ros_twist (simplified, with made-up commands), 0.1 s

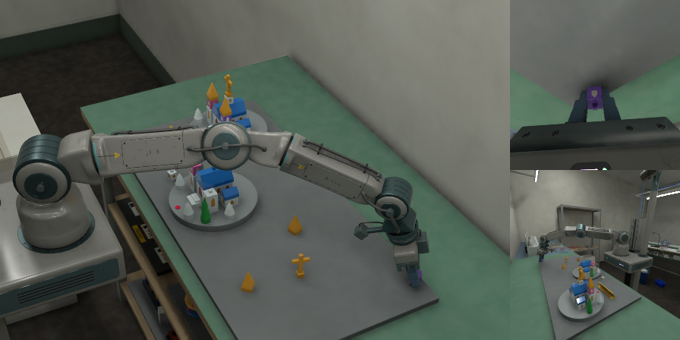R 740 -393 853, 26 -17 -95, 55 83 0, 22. Base. Camera -89 -1307 2052, 35 71 -61, 90 -44 0

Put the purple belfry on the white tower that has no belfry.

twist: {linear: {x: -0.001, y: 0.002, z: 0.049}, angular: {x: 0.00, y: 0.00, z: 0.00}}
gripper: {position: 0.001}
cmd_vel: {linear: {x: 0.000, y: 0.000}, angular: {z: 0.00}}
